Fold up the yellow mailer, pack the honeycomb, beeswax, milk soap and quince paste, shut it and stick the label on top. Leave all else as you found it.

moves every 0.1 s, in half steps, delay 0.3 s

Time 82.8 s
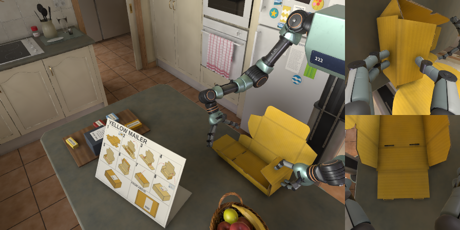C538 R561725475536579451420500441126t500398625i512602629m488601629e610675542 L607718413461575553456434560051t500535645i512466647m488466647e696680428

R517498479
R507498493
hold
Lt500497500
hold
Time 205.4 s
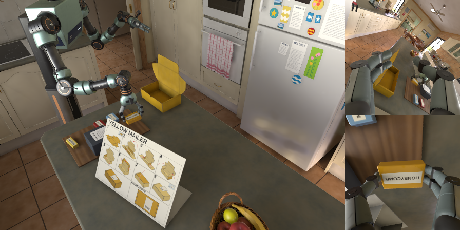C538 R437712519505600493582500557080t500450646i512547647m488547647e357672532 L451639648568511428447440440042t500530645i512471647m488471646e351682707

R537498587500434500500
R536498585500434500500
R537498587500434500500
R538500585500434500500
R538500585500434498500
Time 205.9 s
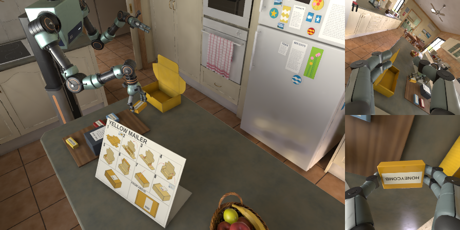C538 R446709538508600497540500591080t500450646i512547647m488547647e366674549 L451640648568511428447440440042t500530645i512471647m488471646e351682707

R537500587500434498500
R536498585500434500500
R538498585500434500500
R538498585500432498500
R533498578500438498500
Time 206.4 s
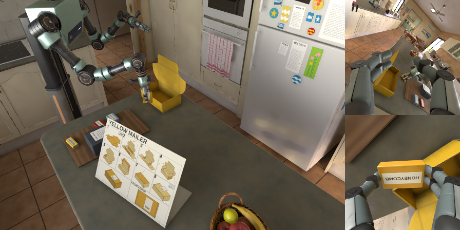C538 R457710562508600502480500598080t500450646i512547647m488547647e376671567 L451640648568511428447440440042t500530645i512471647m488471646e350682707

R519498549500462498500
hold
hold
hold
R498498498500500500500
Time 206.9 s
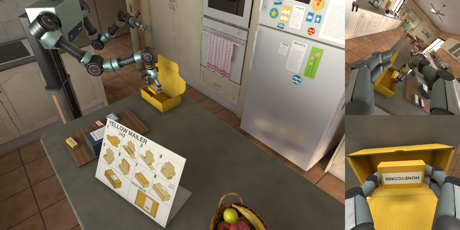C538 R465710580507600505437500577080t500450646i512547647m488547647e382665576 L451640649568511428447440440042t500530645i512471647m488471646e350682707

R498502500
R498526500
R498552500
R496564499
R496564499
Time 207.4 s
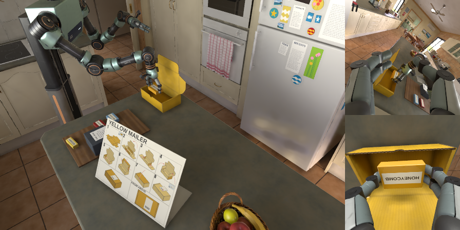C538 R465711580507600506437500577080t500450646i512547647m488547647e382665576 L451640649568511428447440440042t500530645i512471647m488471646e350682707

R498552498
R498540500
R498528500
R496520499
R498508500
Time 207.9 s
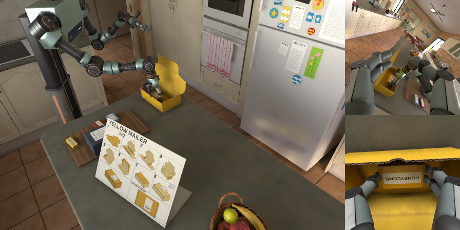C538 R465727579506600506437500577080t500450646i512547647m488547647e381666575 L451640649568511428447440440042t500530645i512471647m488471646e350682707

hold
hold
hold
R496498499t500509500i500493500m500494500
Rt500501500i500500501m500500501
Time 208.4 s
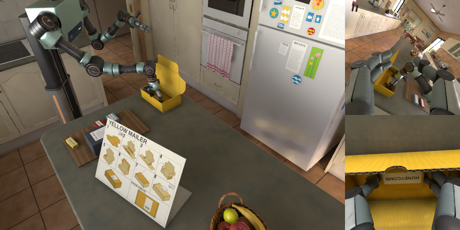C538 R465731580507600506437500577080t500450646i512547647m488547647e381666574 L451640649568511428447440440042t500530645i512471647m488471646e350682707

Rt500498500i500502500m500502500
Rt500497500i500502500m500502500
R498498500t500496500i500503500m500503500
Rt500493500i500507500m500507500
Rt500495500
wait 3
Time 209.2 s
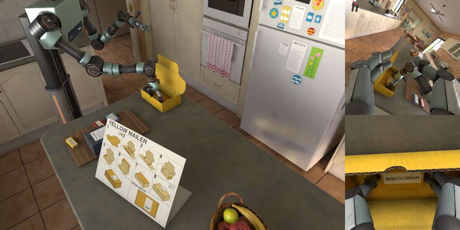C538 R465731580507600506437500577093t500443646i512554647m488554647e381666574 L451640649568511428447440440042t500530645i512471647m488471646e350682707

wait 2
R498462500
R498426500
R498410500
R494414499
R489422492
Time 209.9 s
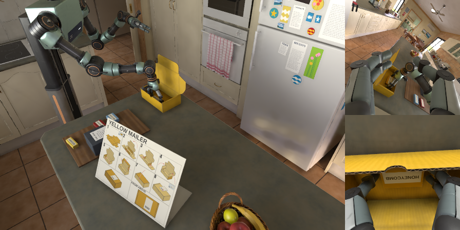C538 R465724580507600506437500577097t500442646i512556647m488556647e381666575 L451640649568511428447440440042t500530645i512471647m488471646e350682707

R482436480500498502500
R462456456500492502500
R442476433500488502500
R428490420500486502500
R425494416500484500500
